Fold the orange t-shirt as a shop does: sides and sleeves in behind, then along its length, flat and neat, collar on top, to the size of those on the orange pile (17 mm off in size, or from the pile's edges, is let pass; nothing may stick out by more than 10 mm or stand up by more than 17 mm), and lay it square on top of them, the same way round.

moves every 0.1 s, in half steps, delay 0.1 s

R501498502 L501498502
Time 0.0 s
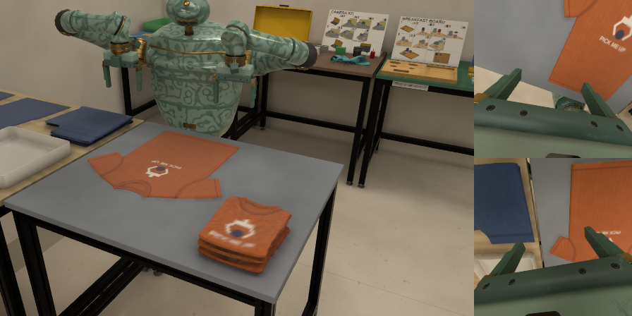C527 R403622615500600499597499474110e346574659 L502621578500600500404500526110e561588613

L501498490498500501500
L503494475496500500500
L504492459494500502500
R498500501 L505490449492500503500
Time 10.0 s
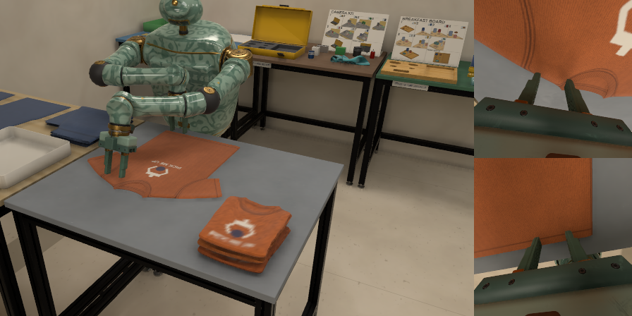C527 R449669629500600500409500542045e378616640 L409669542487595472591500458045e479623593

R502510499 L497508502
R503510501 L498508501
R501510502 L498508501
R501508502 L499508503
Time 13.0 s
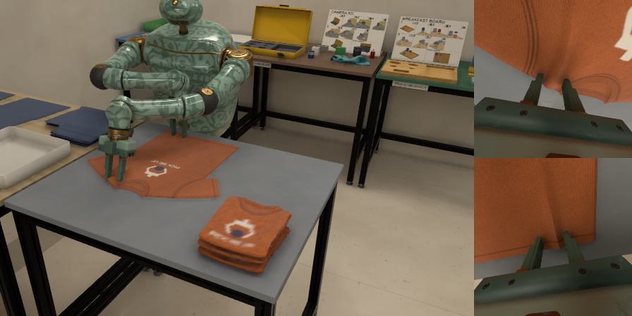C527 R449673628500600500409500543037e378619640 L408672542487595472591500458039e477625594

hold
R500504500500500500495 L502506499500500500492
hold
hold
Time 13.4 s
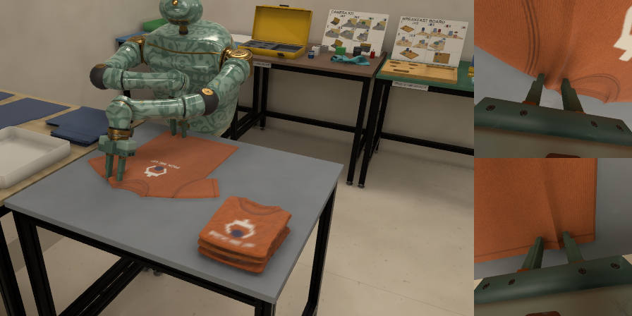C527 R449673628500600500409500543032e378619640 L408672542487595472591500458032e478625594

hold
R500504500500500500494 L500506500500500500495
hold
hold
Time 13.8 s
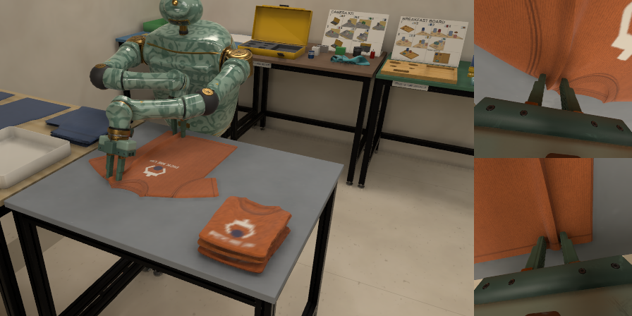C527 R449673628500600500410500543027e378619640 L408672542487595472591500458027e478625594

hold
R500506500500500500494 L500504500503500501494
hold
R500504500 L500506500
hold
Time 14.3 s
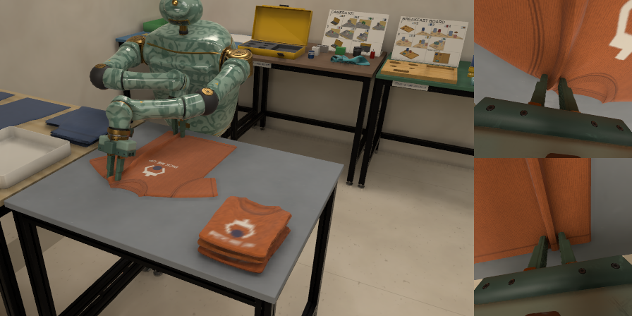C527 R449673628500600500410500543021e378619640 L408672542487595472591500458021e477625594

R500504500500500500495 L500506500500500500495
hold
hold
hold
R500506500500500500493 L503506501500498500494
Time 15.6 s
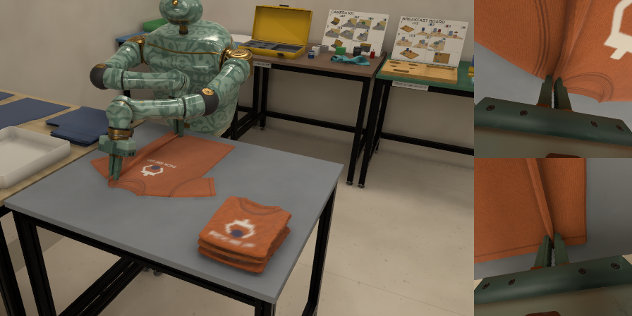C527 R449673628500600499410501543007e378619640 L408672542487595472591500458006e478625594

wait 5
R500506500
hold
hold
R500498500 L502498499500502500500
R500492500503500501500 L502492499500504500500
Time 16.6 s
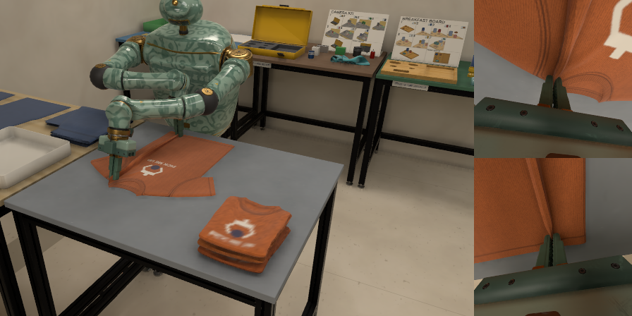C527 R449673628500600499410500543003e378619640 L408672542487595472591500458004e478625594

R499486503 L502486499
R499480503 L501480502
R499478503 L501476502
R499478503500498500500 L502476499501498502500
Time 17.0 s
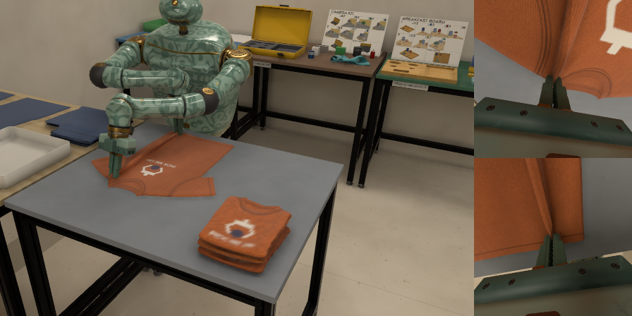C527 R449671628500600500410500543003e378617640 L408670542487595472590500457004e478624593

R497476502 L503474498
R497472502501498502500 L504472500
R496472505502496503500 L504470500500496500500
R495470503 L506470498501496502500
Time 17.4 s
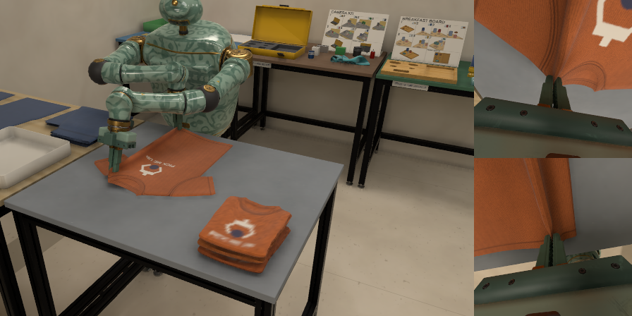C527 R448665629500600501409500542003e377613640 L409664542486595473591501458004e479621593

R495466503501496502500 L508466497501496502500
R495464503501496502500 L508464497499496503500
R493464504501494502500 L509462496499494503500
R492462505502494503500 L509460496501494502500
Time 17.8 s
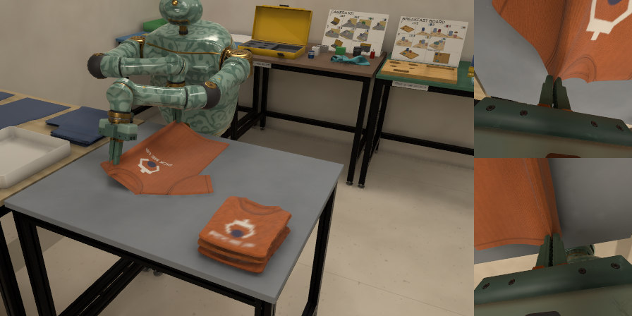C527 R447658629498600501408498539003e377608640 L410657541486595472592502461004e480618592

R492460505502494503500 L511458498501494502500
R492456505500492504500 L512456497502492503500
R491454504500492504500 L514454496502492503500
R488454503502492503500 L517452494502492503500
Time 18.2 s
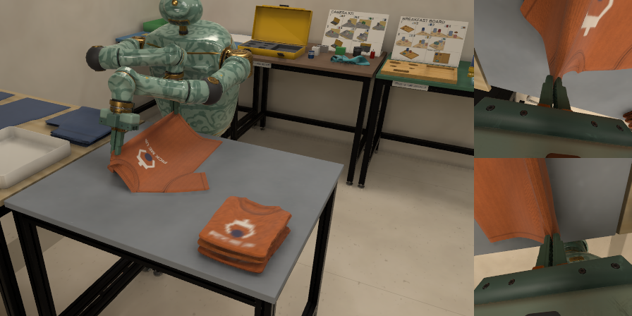C527 R445649630496600502406496534003e377601640 L412648540485595473594505466004e481613591

R485450503503490505500 L520448490500490504500
R481446500502486506500 L521446489502486506500
R477442498503484508500 L528442484502484506500
R474440493503482508500 L532440479501482509500
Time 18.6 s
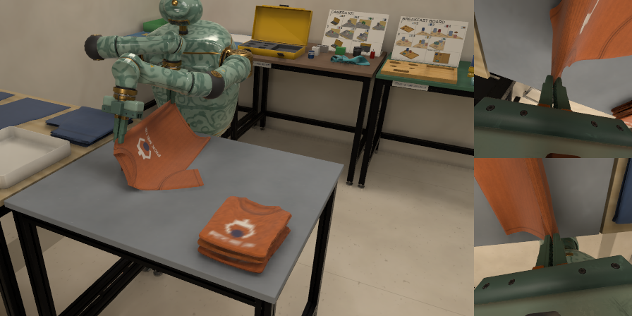C527 R442638630492600503404492526003e376591643 L417637538484595472596508473004e483608590

R471440488502480511500 L535438477502480511500
R467438486500478512500 L539436475502478511500
R465438482500476512500 L543436475500476512500
R464440481501476513500 L546440475500476512500
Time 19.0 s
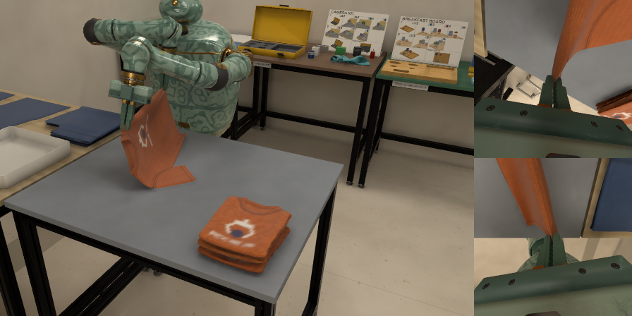C527 R435624628485599502402485511003e375577648 L424623532481594472598516488004e486600590

R465442475500476514500 L548440474499474513500
R465446472500476514500 L547444477499474513500
R465446468498474516500 L551446476497474514500e534470497
R468446461496472517500 L557446475496472517500
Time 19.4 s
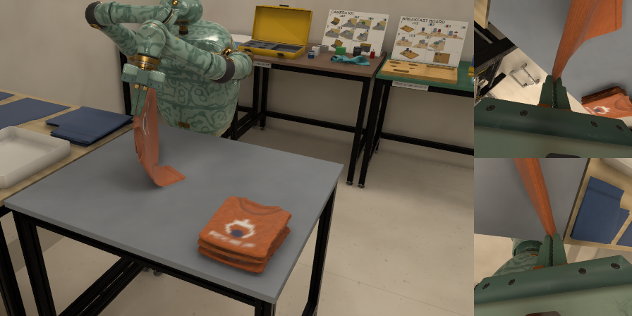C527 R426610621474597498404474490003e378561657 L436609526478592467596527509004e494592590

R472446454496470519500 L566446474496470519500
R475448447494470520500 L571446471496470519500
R474450438491468520500 L574446471493470519500
R474452434491466520500 L573450472491468520500
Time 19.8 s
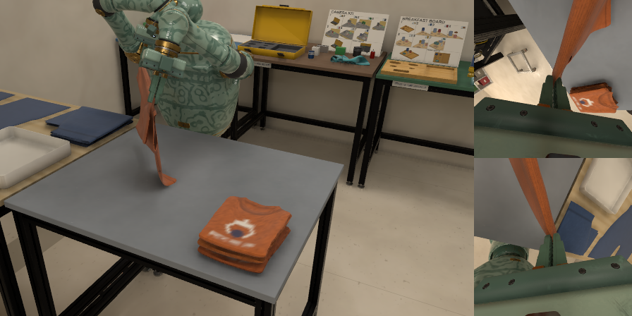C527 R420600612464593490411462473003e383555662 L449599520474588460588539527004e502590589

R475456428490468521500 L569454474490468521500
R477460427488468522500 L566458477489470519500
R475468428487470520500e511508491 L558466479488472518500
R472474427484472520500 L547472481488472518500
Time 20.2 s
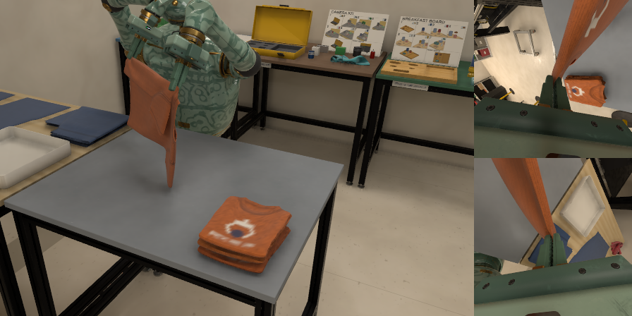C527 R415590597454585474427448456003e390552663 L464589514472580447573554543004e513589590

R471482429485474517500 L536480482488474518500
R471486433486476516500 L528486484486476516500
R471490437485476514500 L522488486485478514500
R472492435484478515500 L517490486485480514500
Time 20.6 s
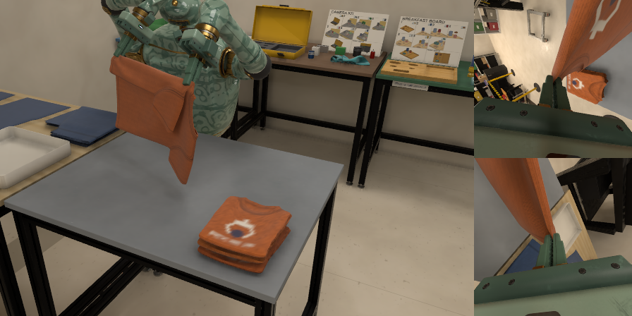C527 R407585580450574455446433449003e389556660 L473584509474570433553568550004e523592590

R473496436484480513500 L512492485487482513500
R473496436484480513500 L512492482486482511500
R473494436483482511500 L509492485485484510500
R475496440485484510500 L507492486485484510500e513506501
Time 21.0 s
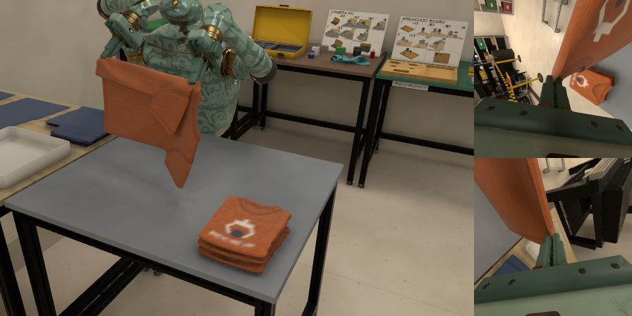C527 R401583568451565442459424450003e386559657 L476582506477561424541577549004e526594590

R479498442485484510500 L506492484486486511500
R479498445484484508500 L502494484487488509500
R480498446485486507500 L499496484487486509500
R479498449485486507500 L497496485487488509500
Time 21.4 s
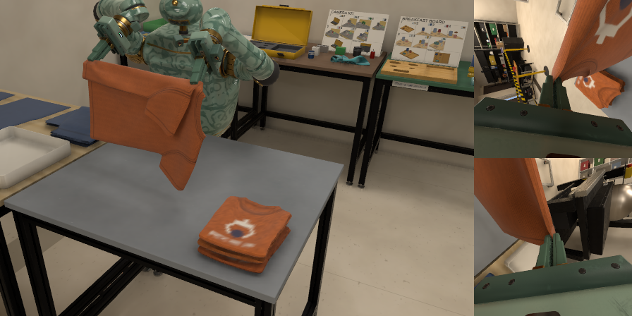C527 R395582553454553429472415455003e383565653 L477581502483550415528585544004e527597590

R484500453485488507500 L499496487487490506500
R485500458487490506500 L499496487489490505500
R486500459489490505500 L497498488489492505500
R485500462489490505500 L495498489489492505500
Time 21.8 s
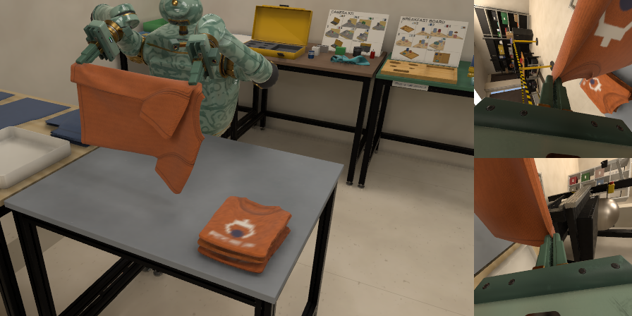C527 R391582544457545422479411460003e382569650 L476581499487543410521589539004e527598590

R488502467491492504500 L495498489492492505500
R490500473492494503500 L496496491493494504500
R495500484494496502500 L500496496494496502500
L500498500
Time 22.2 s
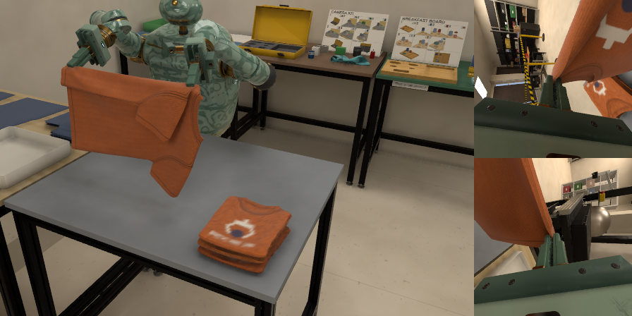C527 R388582537460539417484408464003e382574648 L475581496490536407516592535004e525600589

hold
hold
hold
hold
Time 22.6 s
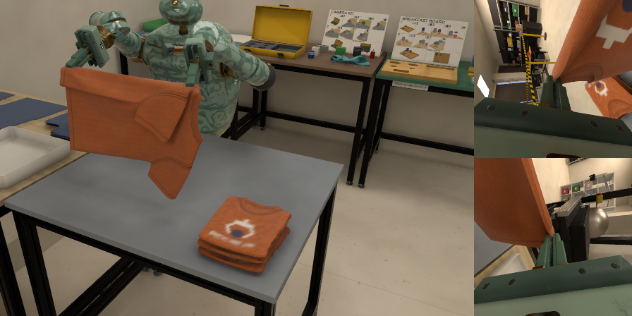C527 R388582536461538416484407466003e381574648 L475581496491535407516593533004e525600589

hold
hold
hold
hold
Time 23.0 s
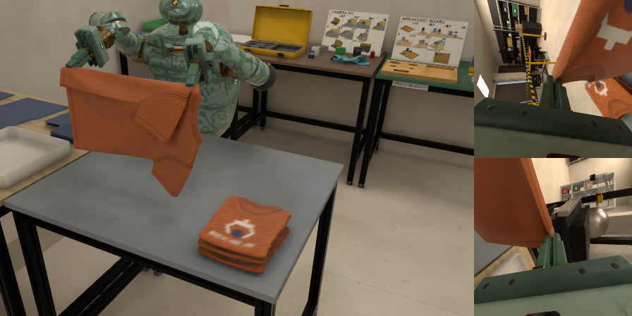C527 R388582536461538416484407466003e381574648 L475581496491535407516593533004e525600589

hold
hold
hold
hold
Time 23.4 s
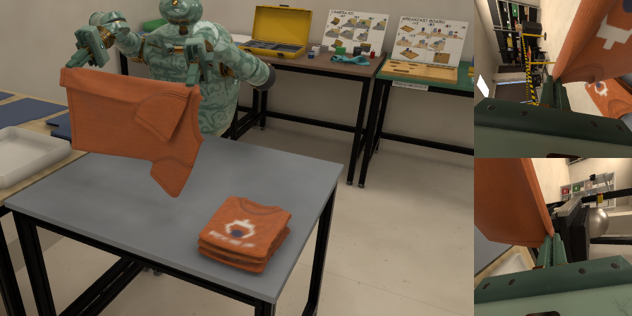C527 R388582536461538416484407466003e381574647 L475581496491535407516593533004e525600589

hold
hold
hold
hold
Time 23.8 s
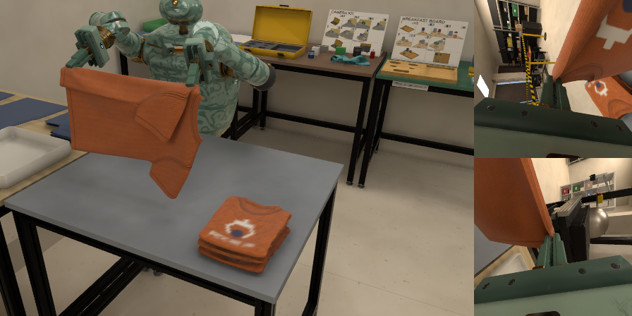C527 R388582536461538416484407466003e381574647 L475581496491535407516593533004e525600589

hold
hold
hold
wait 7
R503504501 L504504502503500501500
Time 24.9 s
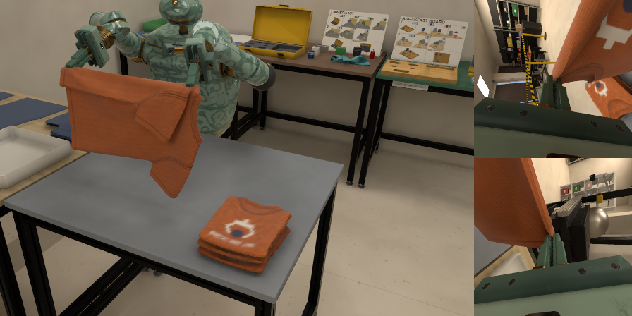C527 R388582536461538416484407466003e381574647 L475581496491535407516593533004e525600589

R506508501 L508512502
R507512500 L510514501503500501500
R510514501502498499500 L507514500503500501500
R508516502503498498500 L507514503503500498500
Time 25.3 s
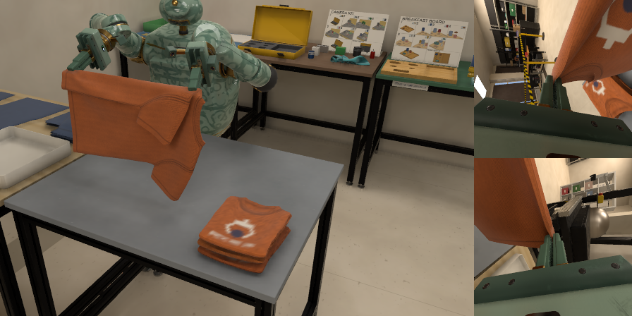C527 R389584536461538416484408465003e381575647 L477583495491537408516592536004e526601589

R507516503503500498500 L508516505503500498500
R509516503503500498500 L509518503503500498500
R512518507503500498500 L510518505504500500500
R509520511504500500500 L509518511504500500500
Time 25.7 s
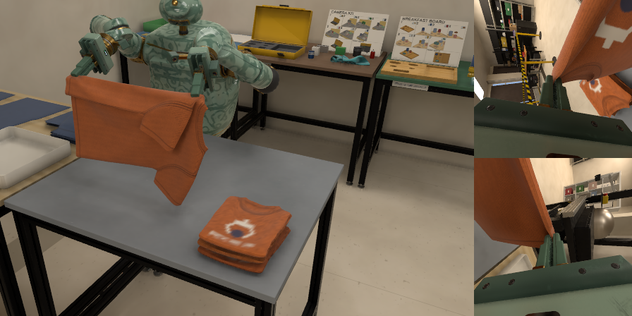C527 R391588536462541417483409463003e382576647 L478588496492540409518591538004e528602590

R508520516506500498500 L510518515503500498500
R511518521505500497500 L511518521505500497500
R513520527505500497500 L515520526508500497500
R513522532508502497500 L515522531508500497500
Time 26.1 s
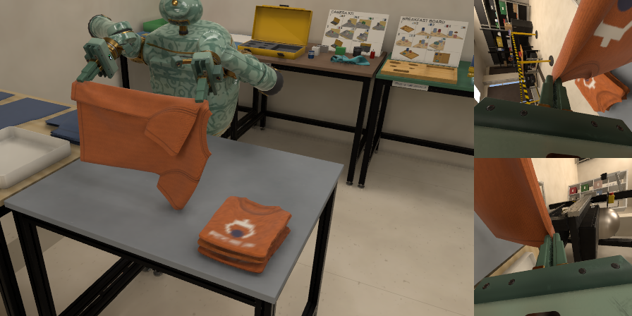C527 R394594540463545419481411459003e379575648 L481593500492544411519589542004e533605591

R515522533508502497500 L516524532508500497500
R515524533508500497500 L516524532508500497500
R513528532508500497500e480504506 L513526532508500497500
R513530532507500496500e485502503 L513528532508498497500
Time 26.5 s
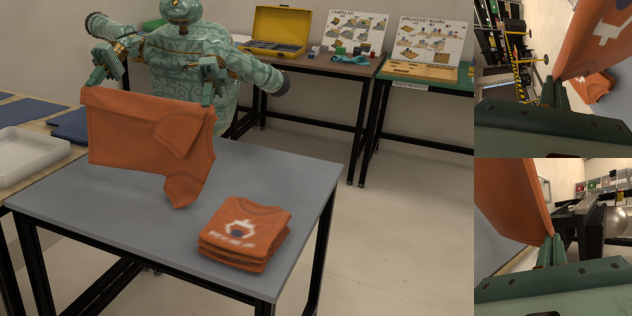C527 R397599546464550421479413455003e377573649 L484598506493548413521586546004e538606593

R515530533508500497500e485498507 L516530532508498497500
R516530535508500497500e489498505 L516532535508500497500
R516532535508500497500 L516532535507500496500
R516532535508500497500 L515532533507500496500
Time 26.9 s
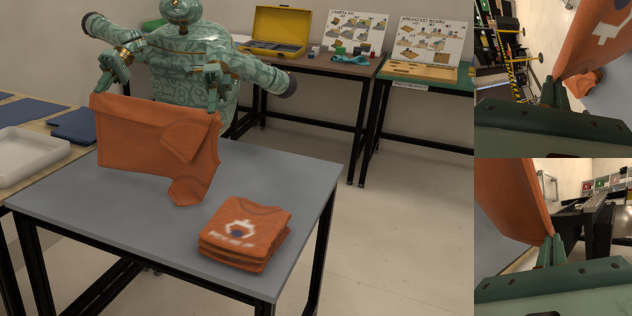C527 R400606553465555424477416450003e373574650 L487605513495553415523583551004e544608596

R515534538509500496500 L516534535509500496500e527502516
R515534538509500496500 L517534537509500496500e528498518
R517536537508500497500 L518534539508500497500
R517536537508502497500 L518536539508500497500
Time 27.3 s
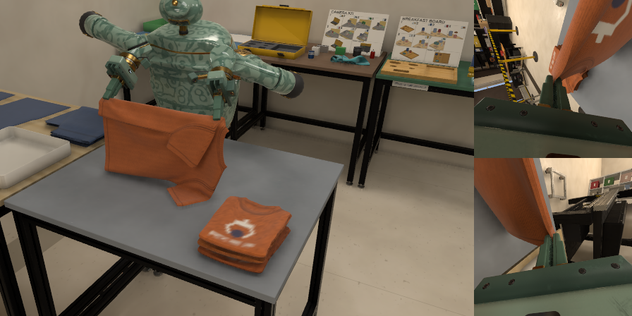C527 R404614561467560427475420445003e371573651 L491613521496558418525580555004e550609599

R518536539509500496500 L517536537509500496500
R517538541509500496500 L517538537509500496500
R516538540508500495500 L518538539509500496500
R516538540508500495500 L519538540509500496500
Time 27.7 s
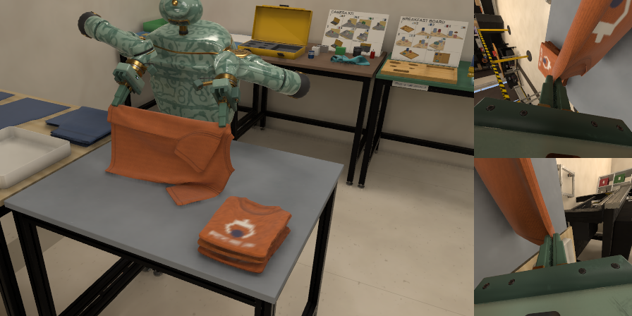C527 R407623570468565431473424441003e370574652 L495621529498563422527575560004e556611604

R518536539509500496500 L518538539509500496500
R518538539509500496500 L518538539509500496500
R518538539509500496500 L518538539509500496500
R516538540509500496500 L518538539509498496500
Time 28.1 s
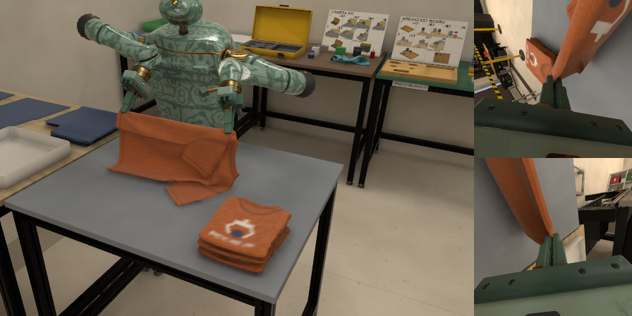C527 R411631578471570435471429436003e368576651 L499630538499568426530571564004e562611609

R516540540509500496500 L518540539509500496500
R516540540509500496500 L518540539509500496500
R518540539509502496500 L516540540509500496500
R518540539509502496500 L515540538509500496500
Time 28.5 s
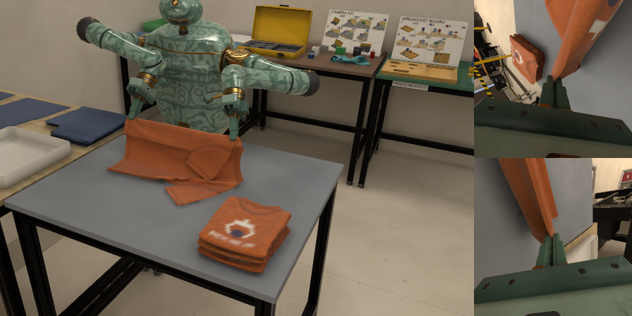C527 R415640586473576440468434431003e368578650 L503639546502572431531565569004e566612614

R518540539509500496500 L517540537509500496500
R517538537508500497500 L517538537508500495500
R515538538508500497500 L517536537508500495500
R514536536509500496500 L516536535509500496500
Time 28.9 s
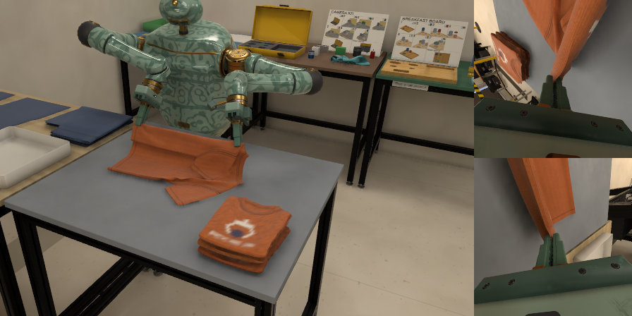C527 R420651595475580446466440427003e369582648 L507649555504577436534559573004e571612619

R515534533508500495500 L516534532509500496500
R515532533508500495500 L516532532509500496500
R512530530508500497500 L513530532508500497500
R512528530508500497500 L512528530508500497500
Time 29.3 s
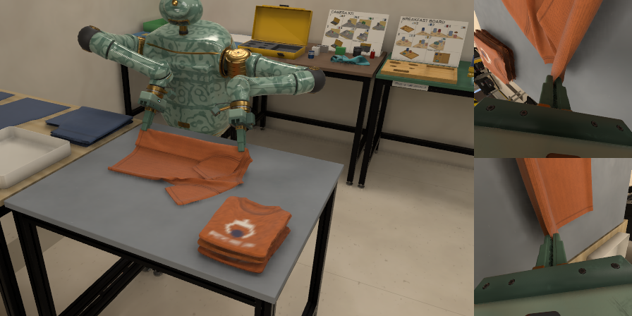C527 R422657602477584450465445424003e369585646 L510656561506580440535554576004e573611622

R514526529508500497500 L513526527507500496500
R513522527508500497500 L513524527507500496500
R512522526508500497500 L512522526508500497500
R509520525507500496500 L511520524508500497500
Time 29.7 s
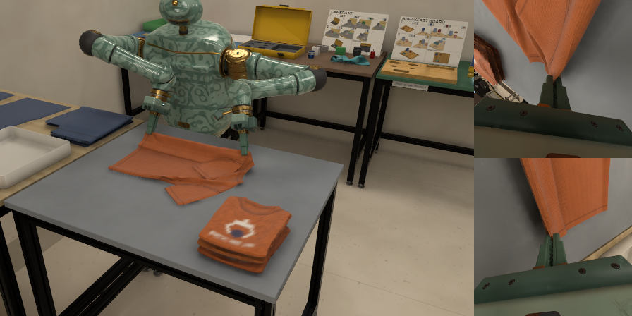C527 R425663608479587455464450421003e371589645 L513662567508583445536549579004e575611625

R508518523505500497500 L510518522507500496500
R510516522505500497500 L510516522507500496500
R510516520506500498500 L510516522506498498500
R507514519506500498500 L509514521506498498500
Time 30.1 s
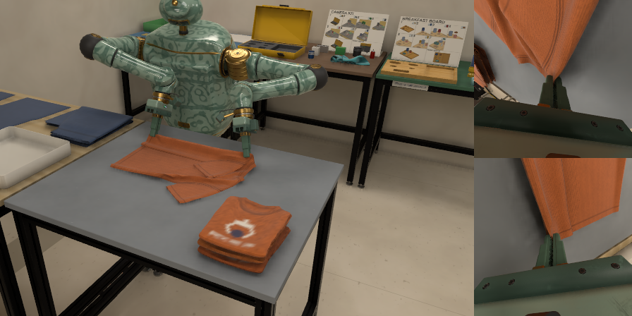C527 R427667612481589459463455419003e371592644 L515666572510585449538544581004e576610627

R507512519505500497500 L506512517505500497500
R506512517505500497500 L508512516505500497500
R507510515 L507510515
R504506509502500499500 L504506509
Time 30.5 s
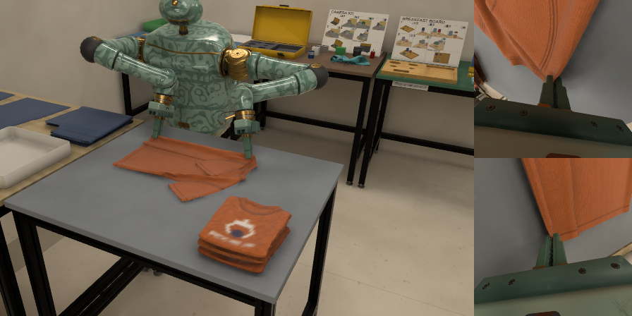C527 R429670616482591462462458418003e371594643 L516669576512587452538541583004e577610629

R500502504502500499500 L502502503502500499500
hold
hold
hold
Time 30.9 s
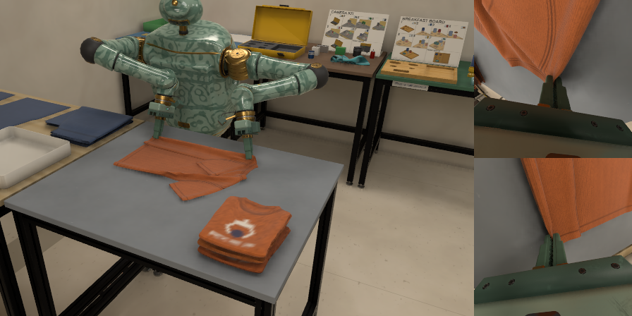C527 R429671617483591463462459417003e371595643 L517670576512587453538540583004e577610629

R504498502502500499500 L500498504502502499500
R506500506504500500500 L502500506
R507500510506500498500 L505500508503500498500
R507500510507500496500 L507500510508500497500
R506500513507500496500 L506500513508500497500
